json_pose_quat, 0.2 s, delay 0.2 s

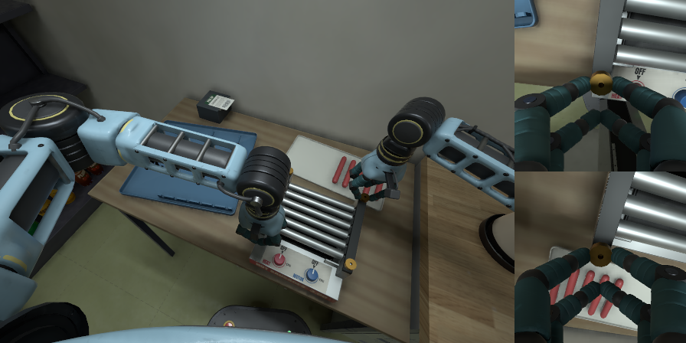R 439 -240 863, 0 0 -100, 9 100 0, 16, tips 19 -15 131, 19 17 131, -19 6 127, -19 -6 127. L 308 13 861, 1 2 -100, -22 -98 -2, 15, tips 18 16 131, 19 -15 130, -19 -6 128, -19 6 128. Base. Camera 126 4 1345, 58 5 -81, 8 -100 0
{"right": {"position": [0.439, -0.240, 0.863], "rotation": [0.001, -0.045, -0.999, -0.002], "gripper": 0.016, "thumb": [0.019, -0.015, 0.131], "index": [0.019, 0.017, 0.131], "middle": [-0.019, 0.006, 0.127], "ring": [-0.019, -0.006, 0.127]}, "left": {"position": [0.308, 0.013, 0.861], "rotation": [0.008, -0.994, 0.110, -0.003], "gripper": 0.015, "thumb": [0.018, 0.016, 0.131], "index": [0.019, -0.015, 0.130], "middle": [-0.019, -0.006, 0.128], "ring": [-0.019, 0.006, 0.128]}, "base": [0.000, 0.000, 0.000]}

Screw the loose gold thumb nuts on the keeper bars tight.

{"right": {"position": [0.429, -0.254, 0.863], "rotation": [0.001, -0.543, -0.840, -0.002], "gripper": 0.001, "thumb": [0.019, -0.004, 0.126], "index": [0.019, 0.000, 0.124], "middle": [-0.019, 0.001, 0.125], "ring": [-0.019, -0.001, 0.124]}, "left": {"position": [0.321, 0.028, 0.861], "rotation": [0.007, -0.811, 0.585, -0.005], "gripper": 0.000, "thumb": [0.018, 0.006, 0.128], "index": [0.020, 0.003, 0.122], "middle": [-0.019, 0.002, 0.124], "ring": [-0.019, -0.001, 0.125]}}
